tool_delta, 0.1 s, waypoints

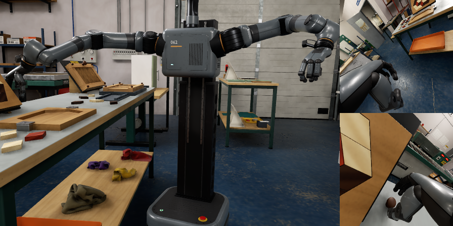R -675 137 1251, 0 100 0, -94 0 34, 46, tips 17 16 123, 26 78 125, 6 78 125, -13 40 67. L 522 56 1067, 0 100 -1, 73 1 69, 12, tips 18 -27 107, 26 -66 109, 6 -44 75, -13 -40 67. Base. Camera 1051, 0 17 99, 100 -2 0

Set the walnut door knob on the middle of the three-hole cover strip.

R495506524500500500500t500500501i500500500m500499500r500500500 L500499500500501500499t500500500i500500500m500500500r500500500 B500500500
